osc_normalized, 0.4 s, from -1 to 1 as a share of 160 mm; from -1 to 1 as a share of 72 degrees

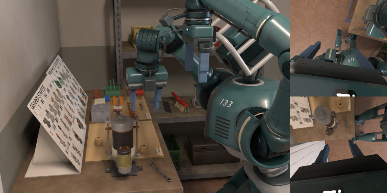R 378 65 288, 3 -26 -97, -100 -9 0, 61. L 263 187 417, 0 0 -100, 0 -100 0, 110. Base. Camera 502 987 625, -13 -94 -32, -99 14 -1

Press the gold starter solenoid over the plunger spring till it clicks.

[-0.082, 0.066, -0.041, 0.000, 0.000, 0.000, -0.12, 0.000, 0.000, 0.000, 0.000, 0.000, 0.000, -1.00, 0.000, 0.000, 0.000]
